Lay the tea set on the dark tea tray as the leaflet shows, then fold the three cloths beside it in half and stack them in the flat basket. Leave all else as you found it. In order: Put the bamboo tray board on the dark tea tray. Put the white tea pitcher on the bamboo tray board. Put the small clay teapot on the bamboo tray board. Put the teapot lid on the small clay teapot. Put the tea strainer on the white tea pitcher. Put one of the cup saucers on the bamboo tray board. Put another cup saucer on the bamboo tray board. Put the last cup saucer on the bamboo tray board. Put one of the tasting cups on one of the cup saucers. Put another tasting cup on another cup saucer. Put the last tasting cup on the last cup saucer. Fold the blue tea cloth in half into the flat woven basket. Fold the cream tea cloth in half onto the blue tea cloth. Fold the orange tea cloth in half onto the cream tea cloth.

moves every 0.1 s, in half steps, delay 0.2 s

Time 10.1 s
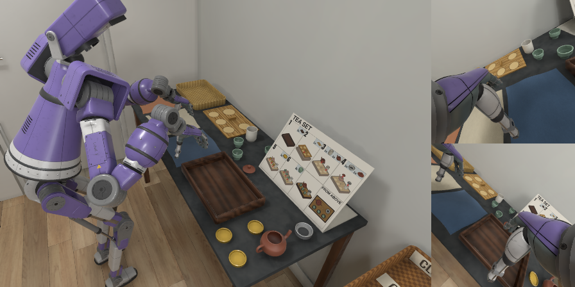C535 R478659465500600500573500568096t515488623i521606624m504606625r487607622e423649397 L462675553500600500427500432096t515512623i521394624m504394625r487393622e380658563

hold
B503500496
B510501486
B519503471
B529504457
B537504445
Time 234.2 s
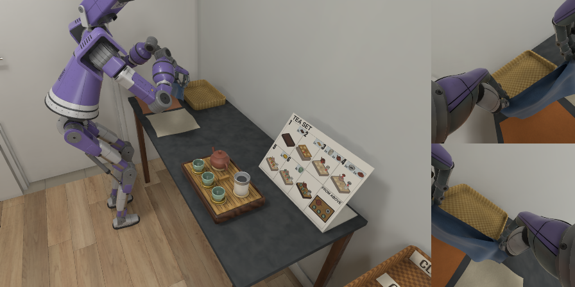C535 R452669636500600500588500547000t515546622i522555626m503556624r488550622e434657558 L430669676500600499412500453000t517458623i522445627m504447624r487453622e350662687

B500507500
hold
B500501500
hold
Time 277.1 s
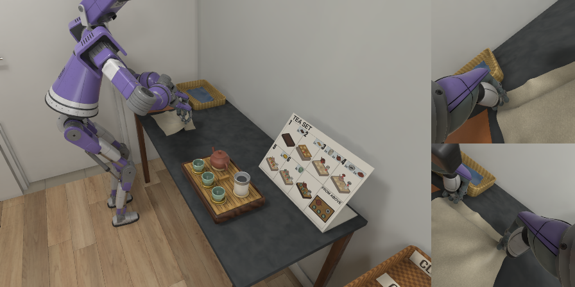C535 R459700587500600500589500546000t511550618i520539621m503557624r487547621e427629504 L453710634500600500411500454000t514440618i521451623m504449625r488453622e365671660

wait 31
R500500500 L500496500
R498498499 L500490500t505487492i499509495m501505496r499493502
R495496497 L500482498t501522507i501483504m499481502r498471504
R493494496 L495478495t499555508i500458504m498457501r497454501
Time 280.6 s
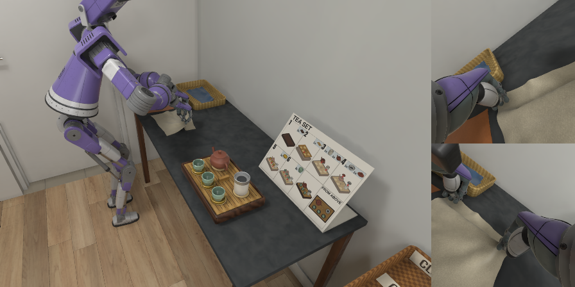C535 R459700587500600500589500546000t511550618i520539621m503557624r487547621e427629504 L453709634500600500411500454000t514440618i521451623m504449626r488453622e365671660

R493492496 L488480493t498564507i499454502m499461501r499458498
R493492496 L481484490t501555504m501472499r502474496
R493492496 L478492487502500500500t502526497i499484497m502486497r503488497e491504504
R493492496 L476498485
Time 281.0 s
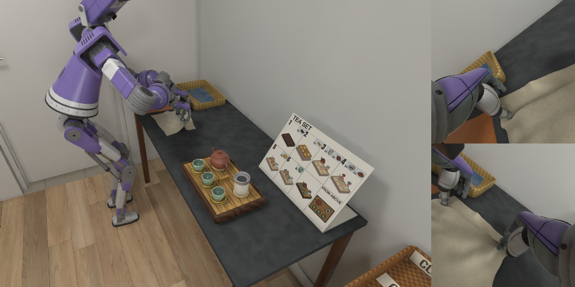C535 R458698586500600500589500546000t511550618i520539621m503557624r487547621e427627503 L451705633500600500411500454065t513490627i522410627m502410627r485408623e365671660

R491492498500502502500 L476500485t501504499
R491492496 L473500484500500498500
R493492496 L473500484
R493492496 L474500486
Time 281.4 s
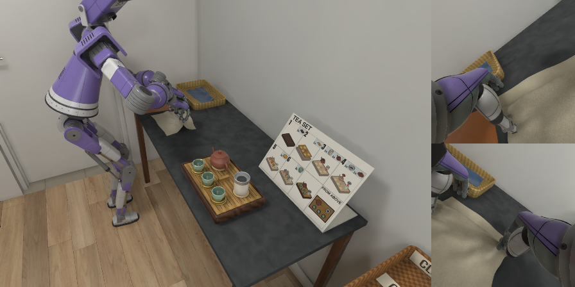C535 R456697585500600500589500545000t511550618i520539621m503557624r487547621e426626502 L446704630501600501411501454090t515506624i521401625m504401625r488400621e363673660

R493494496 L476500487
R493494498 L478500487502500500500
R493494498 L481502488
R495496497 L484500492
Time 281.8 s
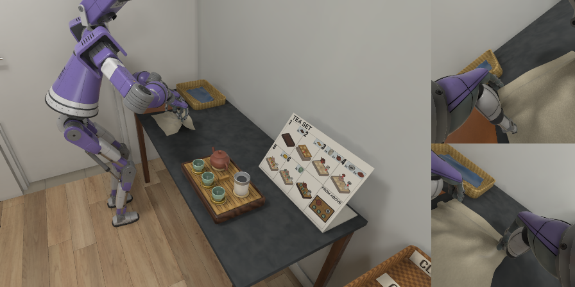C535 R454695584500600500589500545000t511550618i520539621m503557624r487547621e425625500 L440704627502600501411502454090t515506624i521400625m504400625r488400621e358675659

R498498499 L488500495
R500498498 L493500496
hold
hold
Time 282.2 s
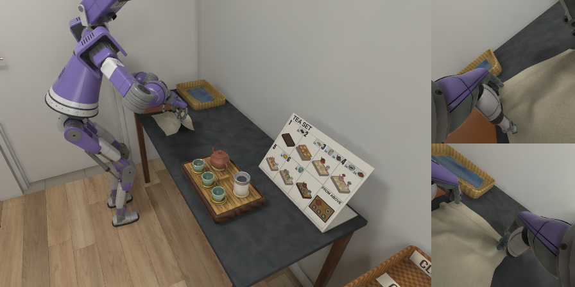C535 R453694584500600500589500545000t511550618i520539621m503557624r487547621e425624500 L437704625502600501411503454090t515506624i521400625m504400625r488400621e356675659

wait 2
L498502500t500493500i500506500m500506500r500506500
L497504503500500498500t500487500i500512500m500512500r500512500
L495506505t500487500i500512500m500512500r500513500
L495508505t500488500i500512500m500512500r500512500
L497506505t500495500i500503500m500501500r500506500
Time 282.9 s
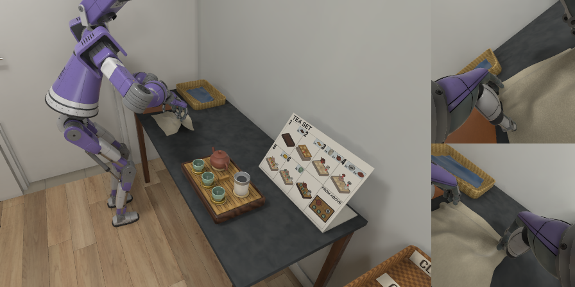C535 R454694584500600500589500545000t511550618i520539621m503557624r487547621e425624500 L437705626503600501411503454079t515500624i521406625m504406625r488406621e355676659

L497506505501500498500t501481499i499510500m500505500r500505500
L497506505t500496500i500504500m500504500r500503500
L497506503i500504500r500503500
Lt500499500i500503500m500501500r500504500
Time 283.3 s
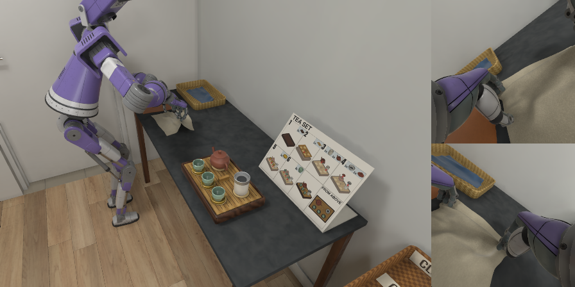C535 R454694584500600500589500545000t511550618i520539621m503557624r487547621e425624500 L436706627504600501411504454057t515487624i521417625m504414625r488417621e353676660

L498500500t500503500i499500500m500502500r500501500
Li500499500
Li500499500
hold
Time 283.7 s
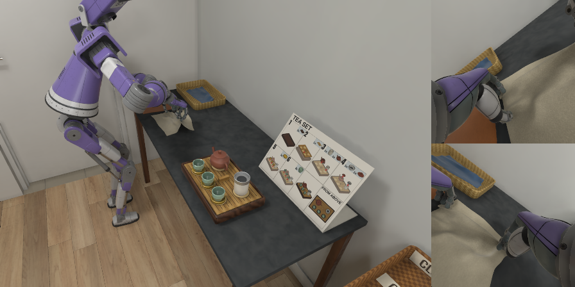C535 R454694584500600500589500545000t511550618i520539621m503557624r487547621e425624500 L435707627504600502411504454047t515482624i521422625m504419625r488421621e353676660

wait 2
L500502500
L500504500
L500508500
L500508500
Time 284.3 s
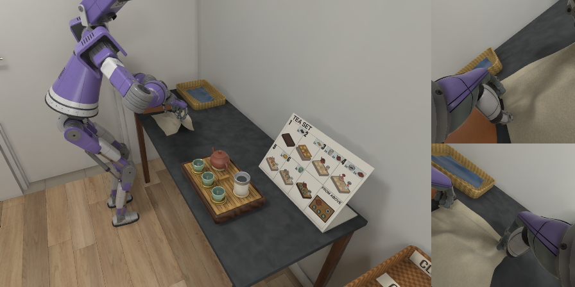C535 R454694584500600500589500545000t511550618i520539621m503557624r487547621e425624500 L435707627504600502411504454050t515486624i521421625m504420625r488420621e353676660

L500508502e502496508
L500508502
L500510500
L500510500
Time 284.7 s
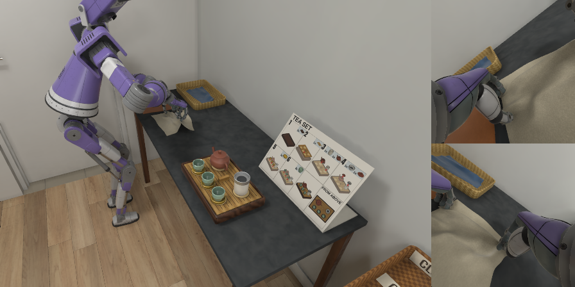C535 R454694584500600500589500545000t511550618i520539621m503557624r487547621e425624500 L435708627504600502411504455050t515486624i521421625m504420625r488420621e352676661

L500508500
L500500500
hold
hold
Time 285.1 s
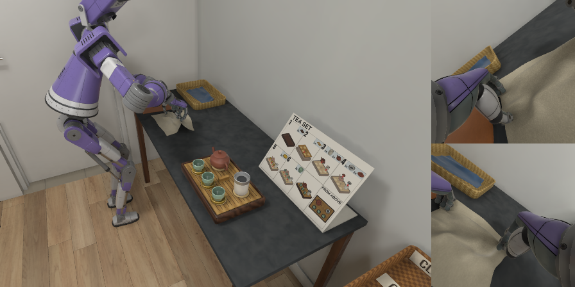C535 R453694584500600500589500545000t511550618i520539621m503557624r487547621e425624500 L436710627504600501411504455050t515486624i521421625m504420625r488420621e352676661

hold
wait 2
L500494500
L500488500t501500501
L500484500
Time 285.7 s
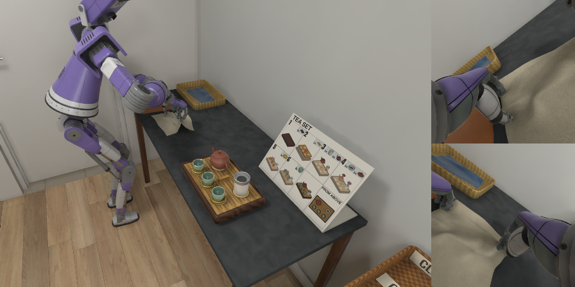C535 R454694584500600500589500545000t511550618i520539621m503557624r487547621e425624500 L435709627504600502411504455050t515486624i521421625m504420625r488420621e352676661

L500484500
L500484500t500500499
L500488500
L502492500
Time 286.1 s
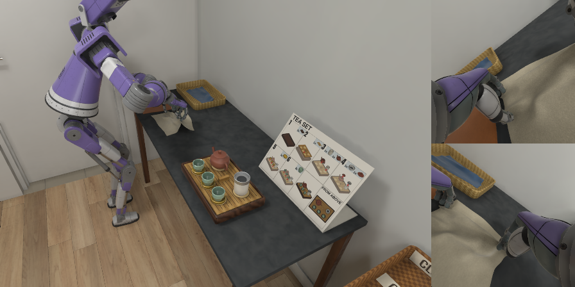C535 R454694584500600500589500545000t511550618i520539621m503557624r487547621e425624500 L435706627504600502411504455050t516486625i521421625m504420625r488420621e353676661

hold
L500500500
hold
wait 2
L498500499500502502500t500495500i500505500m500505500r500505500
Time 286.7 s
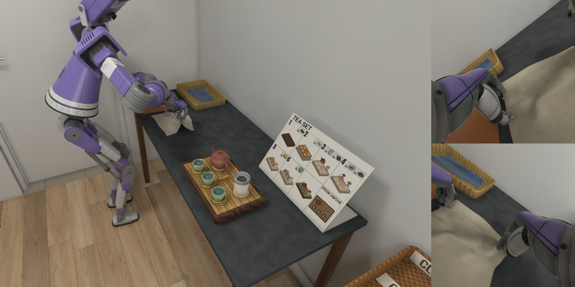C535 R454694584500600500589500545000t511550618i520539621m503557624r487547621e425624500 L435705627504600502411504454050t515486624i521421625m504420625r488420621e353676661

L493500498
L491502496i500505500m500505500
L490502494t499496500i500505500m500505500r500505500
L490504494
L493506496t500497500
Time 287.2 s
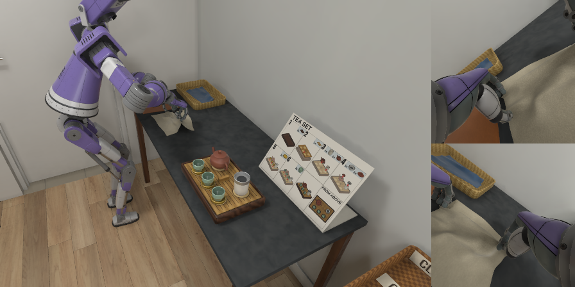C535 R454694584500600500589500545000t511550618i520539621m503557624r487547621e425624500 L434705627503600502411504455041t516481624i521426625m504426625r488425621e352676661

L495508497t500501500m499500500
L498508499t501493499i500505499m500502499
L498510500t500499500i501500500m500501500
L498510500t500496500i500503500
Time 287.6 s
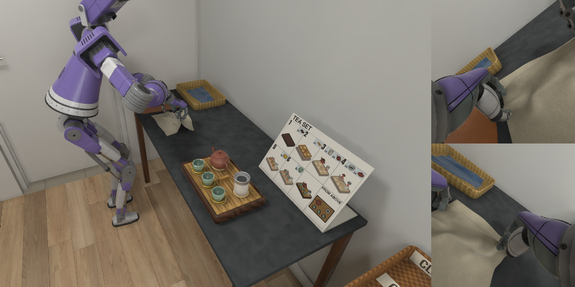C535 R454694584500600500589500545000t511550618i520539621m503557624r487547621e425624500 L433706626503600502411504455035t515479624i521429625m504429625r488428621e351676661

L500508500t500501501i500497501
Li500498500
L500502500
hold
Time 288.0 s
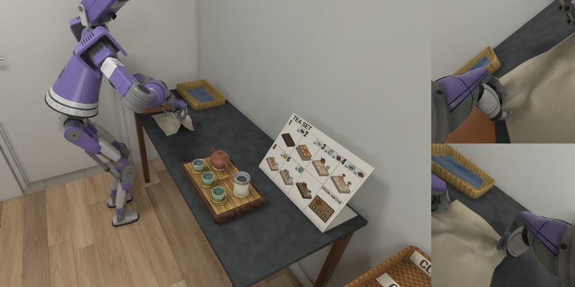C535 R454694584500600500589500545000t511550618i520539621m503557624r487547621e425624500 L432708626503600502411504455030t515476624i521431625m504430625r488428621e351676661

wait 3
L500502500
L500504500
L500506500500498500500
L500506500
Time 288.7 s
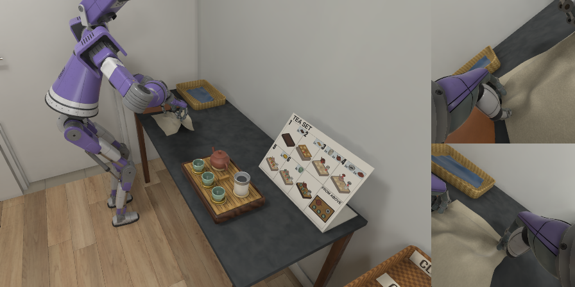C535 R454694584500600500589500545000t511550618i520539621m503557624r487547621e425624500 L432709626503600502411504455033t515477624i521429625m504430625r488428621e350676660

L500506498
L500506498m500499500
L500506500
L500500500t500501500
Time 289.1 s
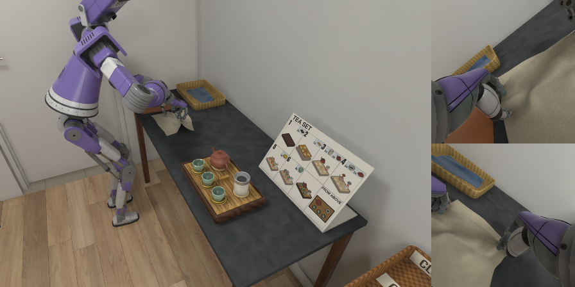C535 R454694584500600500589500545000t511550618i520539621m503557624r487547621e425624500 L432709626503600502411504454032t515477624i521429625m504430625r488428621e350677660

hold
hold
Lm500499501
hold
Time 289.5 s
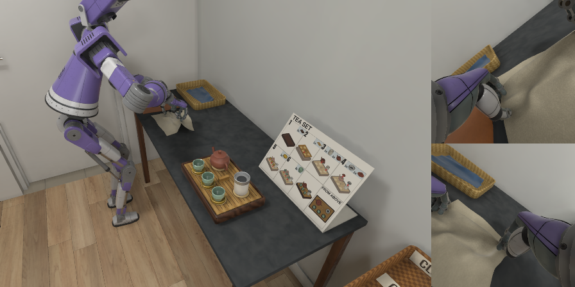C535 R454694584500600500589500545000t511550618i520539621m503557624r487547621e425624500 L432709626503600502411504454033t515477624i521429625m504430625r488428621e350677660

hold
hold
L500504500
L500506500
hold
hold
L500506502m500498500
hold
Lt501500500
hold
Lm501499501
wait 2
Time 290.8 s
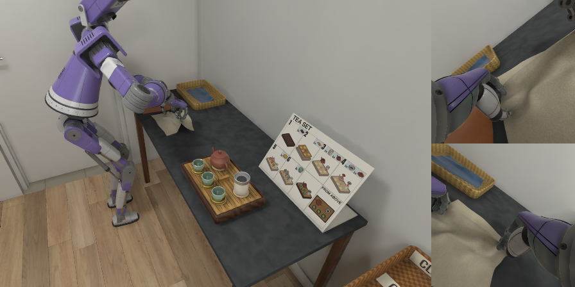C535 R453694584500600500589500545000t511550618i520539621m503557624r487547621e425624500 L432710626503600502411504454034t515477624i521429625m504428625r488428621e350677660

hold
L500506500t500496500i500505500m499506499r500504500
hold
Lm500506499r500505500
Lt501495500i500505500m500505500r500505500
Li500505500m500505500
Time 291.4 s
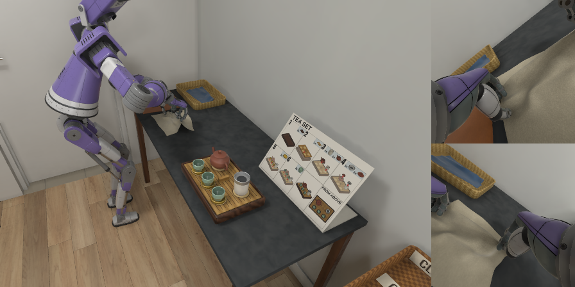C535 R453694584500600500589500545000t511550618i520539621m503557624r487547621e425624500 L432710625503600502411503455028t514476624i521434625m504433625r488432621e350677660

Lt501495500r500504500
Lt501500500i500505500m500505500r500505500
L500504502i500505500m500505500
Li500505500m500505500r500505500
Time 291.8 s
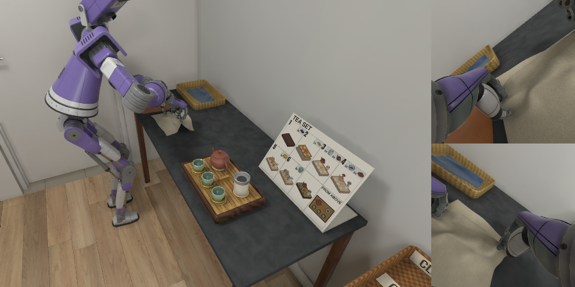C535 R453694584500600500589500545000t511550618i520539621m503557624r487547621e425624500 L432710625503600502411503455023t514476625i521438625m504438625r488437621e350677660

L500506502i500505500m500505500r500505500
Li500505500m500505500
Li500505500m500505500r500505500
Li500506500m500505500r500505500
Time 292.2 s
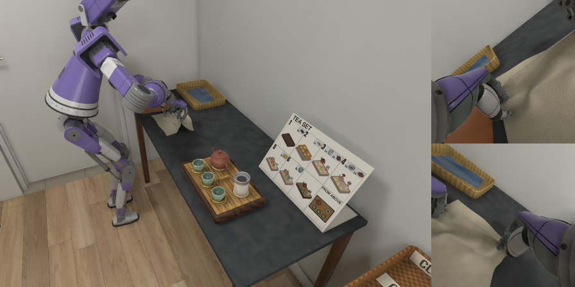C535 R454694584500600500589500545000t511550618i520539621m503557624r487547621e425624500 L432710626503600502411503455018t515477625i521444626m504444625r488443622e350677660

Li500506499m500505500r500505500
Li500507498m500506500r500505500
Lt501489498i499506498m500502499r500505500
Lt503472492i498514494m501506496
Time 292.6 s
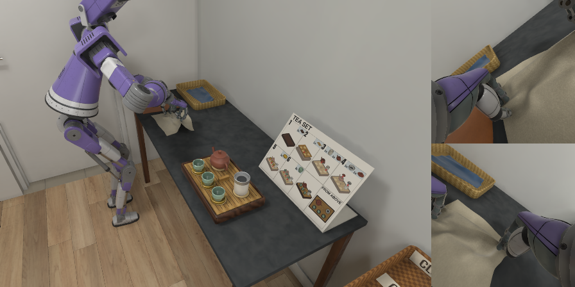C535 R454694584500600500589500545000t511550618i520539621m503557624r487547621e425624500 L433710626503600502411504455012t514477625i522450626m504451626r488449622e350677660

Lt505457483i497521490m501509494
L500506502t506459480i497521488m501510494
hold
L500506502t506460479i496524486m502511494
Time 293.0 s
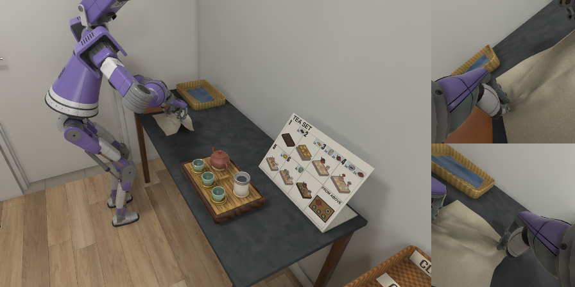C535 R453694584500600500589500545000t511550618i520539621m503557624r487547621e425624500 L432710626503600502411503455000t515467623i521453624m504454623r488453622e350677660

hold
hold
Lt505461480
L500506502t505461479
hold
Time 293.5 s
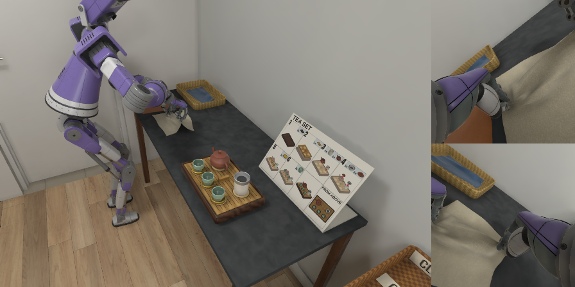C535 R453694584500600500589500545000t511550618i520539621m503557624r487547621e425624500 L432710625503600502411504455000t515465623i522452625m504455624r488453622e350677660

Lt506461479
hold
L500508502
hold
L499506502
hold
L500506502
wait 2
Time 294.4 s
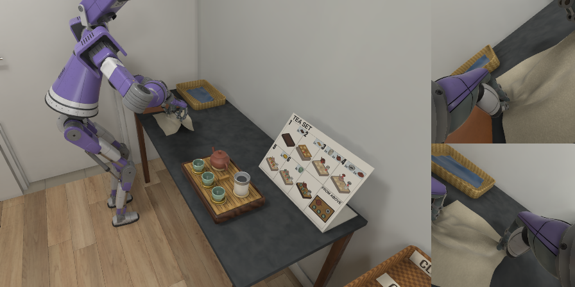C535 R453694584500600500589500545000t511550618i520539621m503557624r487547621e425624500 L432710625503600502411504455000t515464623i522452625m504455624r488453622e350677660

L500504502
L499500502500500502500
L499494502
L500486502
L500482500
L498482500500500502500
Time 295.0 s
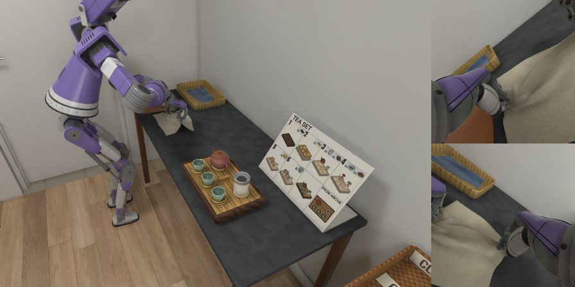C535 R454694584500600500589500545000t511550618i520539621m503557624r487547621e425624500 L432709626502600502411503455000t515463623i522452625m504455624r488453622e350677660

L498482500499500502500
L498480500
L498480500
L498482500
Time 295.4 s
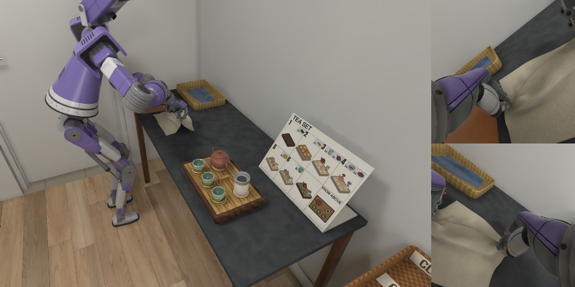C535 R454694584500600500589500545000t511550618i520538621m503557624r487547621e425624500 L432705626501600501411502454000t515463623i522452625m504455624r488453622e351676660

L498482500500500502500
L498482500
L498482500
L498482500499500502500
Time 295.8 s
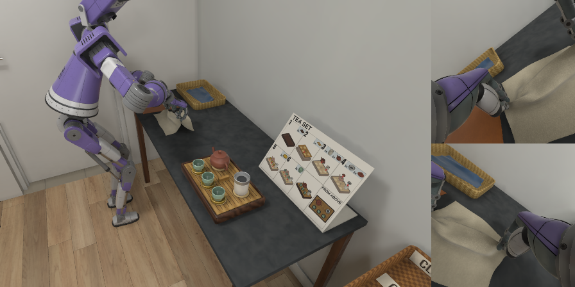C535 R454694584500600500589500545000t511550618i520538621m503557624r487547621e425624500 L431701626501600501411501455000t515463623i522452625m504455624r488453622e352676660

L498482500
L498484500
L498486499
L498488499
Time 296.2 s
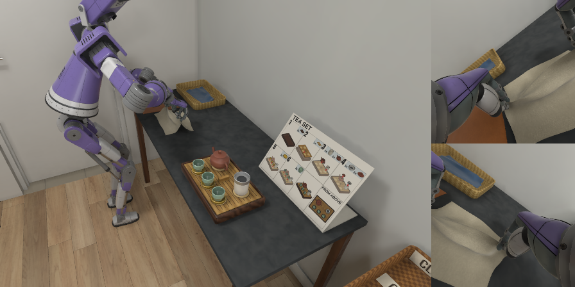C535 R454694584500600500589500545000t511550618i520538621m503557624r487547621e425624500 L431697626500600501411500455000t515463623i522452625m504455624r488453622e354676659

L498492500
Le506496507
L500498500
hold
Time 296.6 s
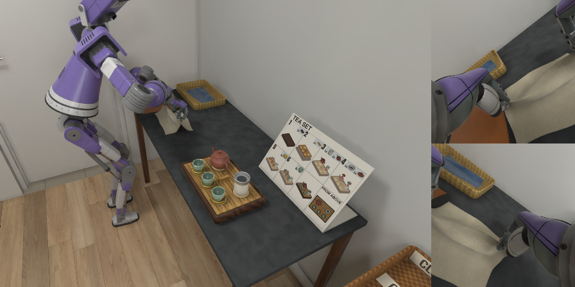C535 R454694584500600500589500545000t511550618i520538621m503557624r487547621e425624500 L430695626500600501411500455000t515463623i522452625m504455624r488453622e354676659

L500500500
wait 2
R500494500 L500494500
R500488500 L500488500
R500478500 L500478502
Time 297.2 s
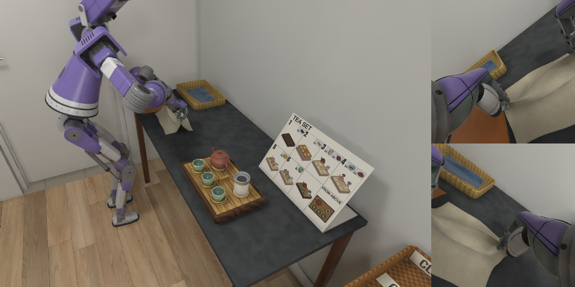C535 R454694584500600500589500545000t511550618i520538621m503557624r487547621e425624500 L430694626500600501411500454000t515463623i522452625m504455624r488453622e355675660

R500472500 L500472502498500500500
R500470502 L500468502
R500468502 L501466504
R501466506 L502466508
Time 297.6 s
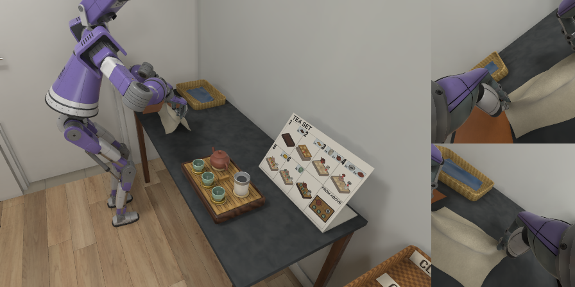C535 R454688584500600500589500545000t511550618i520538621m503557624r487547621e425621499 L430689627499600500411499454000t515463623i522452625m504455624r488453622e357675659

R504468509500498500500 L502468510
R505468513 L505468513
R505472513 L508470515
R506474517 L506472517
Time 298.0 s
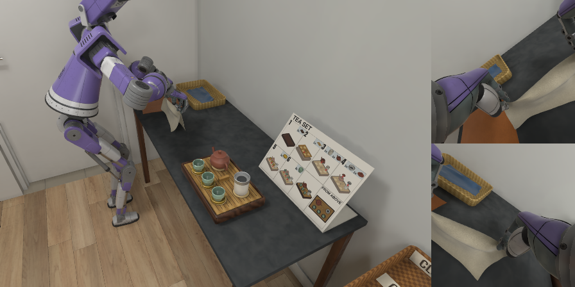C535 R454681586500600500589500546000t511550618i520538621m503557624r487547621e426620499 L431681629500600500411500455000t515463623i522452625m504455624r488453622e361673659

R507472519 L507474519
R507472519 L507474521
R507474519 L509474520
R507476521 L509474520
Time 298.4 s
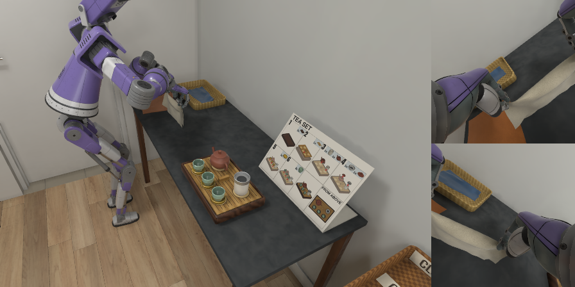C535 R455676589500600500589500546000t511550618i520538621m503557624r487547621e428620501 L432676632500600500411499454000t515463623i522452625m504455624r488453622e364672660

R509476520 L510474522e502506467
R510476522 L510474522e498514443
R510476522 L510478522e502510450
R510478524 L510480524e505504464
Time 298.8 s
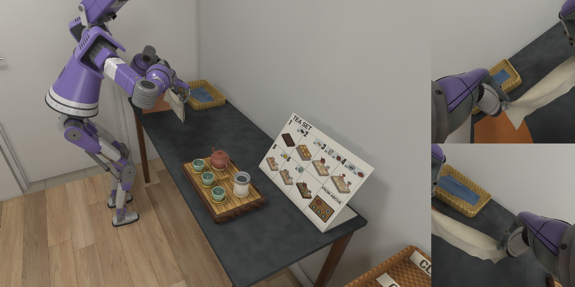C535 R457670593500600500589500546000t511550618i520538621m503557624r487547621e431622505 L435670637499600499411499455000t515463623i522452625m504455624r488453622e366671659

R511480526 L511482526e508500473
R511482526 L511482526e512496483
R511482526 L513482526e514494488
R512484524 L513482526e515494492
